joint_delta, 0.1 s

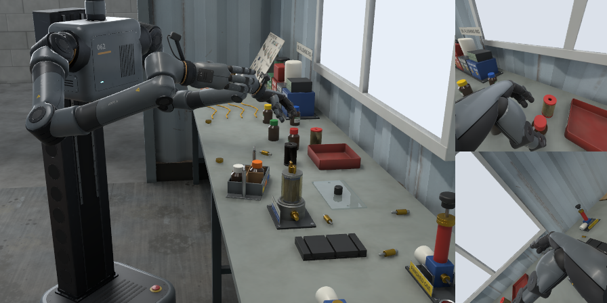R joints 34 45 -15 92 -79 47 -138, 614 -65 403, -8 97 -22, 100 7 -7, 96, tips 17 -13 122, 29 106 123, 6 107 125, -18 107 121. L joints -9 27 7 114 -10 -73 103, 510 507 131, 60 -3 -80, -4 -100 0, 67, tips 17 -5 124, 27 -88 125, 6 -88 125, -13 -40 66. Torso joints 688. Base. Camera 1397 -1333 692, -50 80 -33, 85 53 0

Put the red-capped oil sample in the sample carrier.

L503496502487484498511501t500500500i500500500m500500500r500500500 B500500500
